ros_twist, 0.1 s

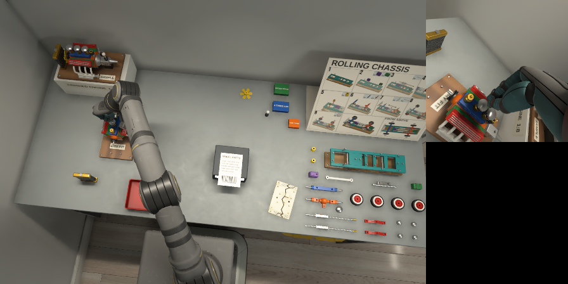R 516 358 150, 0 0 -100, -1 100 0, 0, tips 11 35 104, 17 41 105, 4 41 105. Base. Camera 145 -33 1153, 31 3 -95, 11 -99 0

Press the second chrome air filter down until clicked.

twist: {linear: {x: 0.000, y: 0.000, z: 0.000}, angular: {x: 0.00, y: 0.00, z: 0.00}}
gripper: {position: 0.000}
thumb: {thumb_x: 0.000, thumb_y: 0.000, thumb_z: 0.000}
index: {index_x: 0.000, index_y: 0.000, index_z: 0.000}
middle: {middle_x: 0.000, middle_y: 0.000, middle_z: 0.000}
cmd_vel: {linear: {x: 0.000, y: 0.000}, angular: {z: 0.00}}
